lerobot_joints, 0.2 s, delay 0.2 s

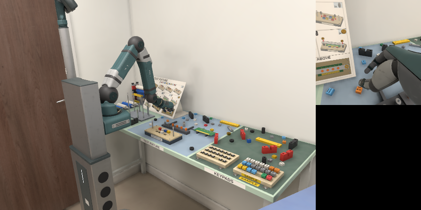R joints -2 35 136 -43 54, 557 52 954, 40 50 -77, 78 -62 0, 9, tips 15 30 124, 16 64 126, 7 44 74. Torso joints 711. Base. Camera -576 -1165 1518, 62 73 -30, 75 -66 -6
{"j1.pos": -1.8, "j2.pos": 35.5, "j3.pos": 135.7, "j4.pos": -43.3, "j5.pos": 54.0, "grip.pos": 9, "thumb_x.pos": 15.1, "thumb_y.pos": 30.0, "thumb_z.pos": 124.2, "index_x.pos": 15.5, "index_y.pos": 63.7, "index_z.pos": 125.7, "middle_x.pos": 6.7, "middle_y.pos": 43.7, "middle_z.pos": 74.4, "t1.pos": 711.3, "forward.pos": 0.0, "left.pos": 0.0, "turn_left.pos": 0.0}

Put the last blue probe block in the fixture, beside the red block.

{"j1.pos": 5.3, "j2.pos": 35.7, "j3.pos": 135.2, "j4.pos": -43.0, "j5.pos": 54.1, "grip.pos": 21, "thumb_x.pos": 15.1, "thumb_y.pos": 22.3, "thumb_z.pos": 124.2, "index_x.pos": 15.5, "index_y.pos": 71.5, "index_z.pos": 125.7, "middle_x.pos": 6.6, "middle_y.pos": 43.7, "middle_z.pos": 74.5, "t1.pos": 711.3, "forward.pos": -0.1, "left.pos": 0.0, "turn_left.pos": 0.0}
